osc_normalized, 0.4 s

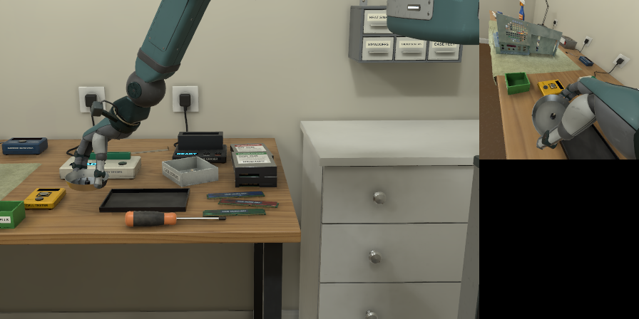R 687 -300 89, 27 21 -94, 61 -79 0, 82, tips 16 -5 125, 21 94 125, 4 91 125. Camera 378 842 444, -1 -96 -27, -100 1 0

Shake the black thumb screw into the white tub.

[-0.273, -0.336, -0.002, 0.002, 0.050, -0.117, -0.41, 0.000, 0.000, 0.000, 0.000, 0.000, 0.000, 0.000, 0.000, 0.000]
